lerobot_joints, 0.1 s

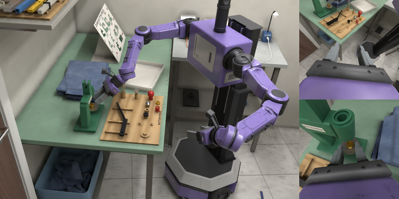R joints 86 17 81 74 17 72 61, 719 -52 85, 78 -6 -62, -7 -100 0, 36. L joints 74 83 110 66 100 127 -142, 462 480 205, 8 -85 -52, -100 -7 -5, 57. Torso joints 687. Base. Camera 1045 1252 1027, -35 -74 -58, -91 42 3
{"right_j1.pos": 86.2, "right_j2.pos": 16.7, "right_j3.pos": 80.5, "right_j4.pos": 74.1, "right_j5.pos": 17.1, "right_j6.pos": 71.8, "right_j7.pos": 61.0, "right_grip.pos": 39, "left_j1.pos": 74.4, "left_j2.pos": 82.9, "left_j3.pos": 110.1, "left_j4.pos": 66.1, "left_j5.pos": 99.8, "left_j6.pos": 127.3, "left_j7.pos": -141.5, "left_grip.pos": 61, "t1.pos": 687.0, "forward.pos": 0.0, "left.pos": 0.0, "turn_left.pos": 0.0}

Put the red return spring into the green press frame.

{"right_j1.pos": 89.8, "right_j2.pos": 21.0, "right_j3.pos": 78.7, "right_j4.pos": 88.6, "right_j5.pos": 15.2, "right_j6.pos": 80.2, "right_j7.pos": 63.9, "right_grip.pos": 39, "left_j1.pos": 74.4, "left_j2.pos": 82.9, "left_j3.pos": 110.1, "left_j4.pos": 66.2, "left_j5.pos": 99.8, "left_j6.pos": 127.2, "left_j7.pos": -141.5, "left_grip.pos": 61, "t1.pos": 686.9, "forward.pos": -0.1, "left.pos": 0.0, "turn_left.pos": 0.0}
